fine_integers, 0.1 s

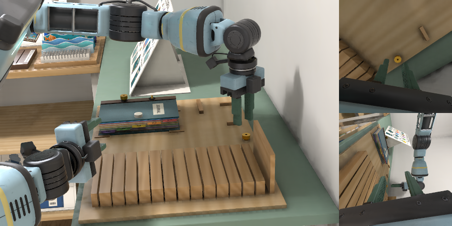R 335 -125 145, 36 93 -8, -8 12 99, 45. L 677 78 71, 1 0 -100, 78 63 1, 32. Base. Camera 446 -1199 628, 4 92 -38, 100 -6 -5
33494,-12532,14544,2660,20787,18724,4535,67683,7813,7082,13543,28277,41,3185,0,0,0

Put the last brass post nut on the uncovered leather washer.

33492,-12530,14475,2667,20789,18726,4535,67981,7874,5382,13575,28288,17,3185,-2,-8,0
